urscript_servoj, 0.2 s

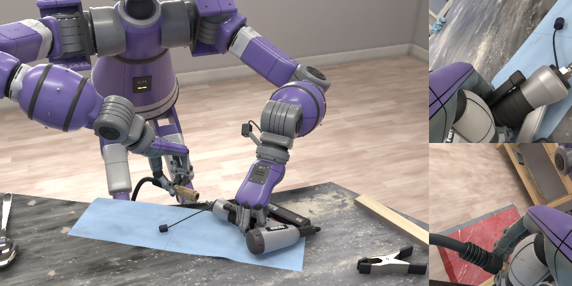R joints 141 37 -122 115 -61 29 114, 445 -8 28, 26 12 -96, -42 91 0, 11, tips 7 33 123, 24 57 125, 10 61 124, -10 43 56. L joints 94 38 -56 91 66 -65 -11, 616 109 16, 7 5 -100, -62 79 0, 13, tips 15 -32 124, 21 -61 126, 9 -60 126, -10 -43 56. Torso joints 271. Camera 1309 -187 633, -83 26 -49, 31 95 -2
servoj([2.4586, 0.6537, -2.1295, 2.0088, -1.0728, 0.4993, 1.9892]) # right
rq_move(226) # right
set_thumb([0.007, 0.033, 0.123]) # right
set_index([0.024, 0.057, 0.125]) # right
set_middle([0.010, 0.061, 0.124]) # right
set_ring([-0.010, 0.043, 0.056]) # right
servoj([1.6325, 0.6545, -0.9730, 1.5848, 1.1510, -1.1312, -0.1925]) # left
rq_move(219) # left
set_thumb([0.015, -0.032, 0.124]) # left
set_index([0.021, -0.061, 0.126]) # left
set_middle([0.009, -0.060, 0.126]) # left
set_ring([-0.010, -0.043, 0.056]) # left
set_torso([0.271])

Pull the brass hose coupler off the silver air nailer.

servoj([2.4625, 0.6591, -2.1267, 2.0107, -1.0684, 0.5070, 1.9870]) # right
rq_move(255) # right
set_thumb([0.021, 0.071, 0.104]) # right
set_index([0.019, 0.034, 0.114]) # right
set_middle([0.005, 0.043, 0.115]) # right
servoj([1.6359, 0.6536, -0.9757, 1.5879, 1.1434, -1.1357, -0.1878]) # left
rq_move(254) # left
set_thumb([0.020, -0.073, 0.103]) # left
set_index([0.019, -0.037, 0.116]) # left
set_middle([0.005, -0.040, 0.115]) # left
